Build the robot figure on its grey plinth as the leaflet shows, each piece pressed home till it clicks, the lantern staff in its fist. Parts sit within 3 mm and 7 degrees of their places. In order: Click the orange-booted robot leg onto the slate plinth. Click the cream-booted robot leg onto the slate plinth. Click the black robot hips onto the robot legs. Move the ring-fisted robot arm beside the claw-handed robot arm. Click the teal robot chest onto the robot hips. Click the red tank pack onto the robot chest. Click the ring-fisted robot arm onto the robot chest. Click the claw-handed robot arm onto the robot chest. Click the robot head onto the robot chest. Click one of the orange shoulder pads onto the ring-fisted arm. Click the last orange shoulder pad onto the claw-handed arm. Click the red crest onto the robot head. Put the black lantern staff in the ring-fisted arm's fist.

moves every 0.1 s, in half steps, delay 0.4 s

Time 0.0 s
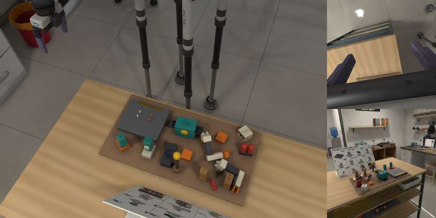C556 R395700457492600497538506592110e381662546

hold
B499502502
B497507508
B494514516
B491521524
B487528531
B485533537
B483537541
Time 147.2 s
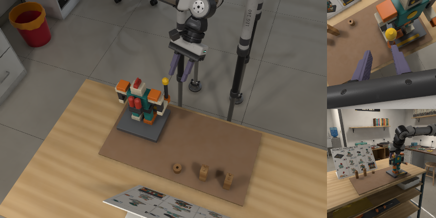C556 R505704416466582454419499559039e451660498

R516498488
R508500494
R503502496
hold
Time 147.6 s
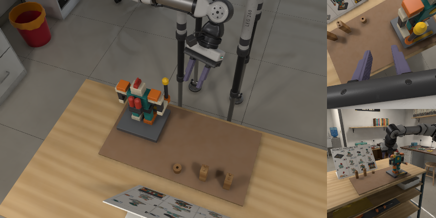C556 R516703407466582454419499559039e457658479

hold
hold
hold
hold
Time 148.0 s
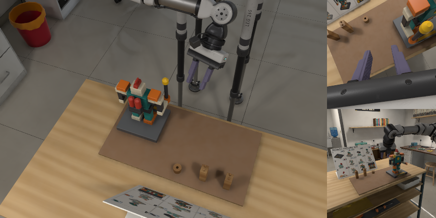C556 R517703406466582454419499559039e458658477

hold
hold
hold
hold
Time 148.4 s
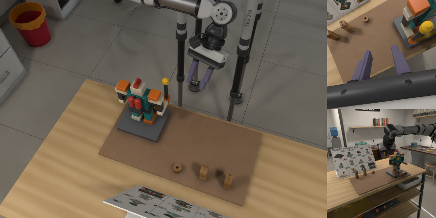C556 R517703406466582454419499559039e458658477

hold
hold
hold
hold
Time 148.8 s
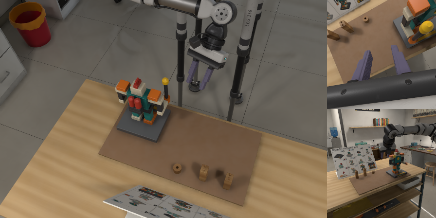C556 R517703406466582454419499559039e458658477

done
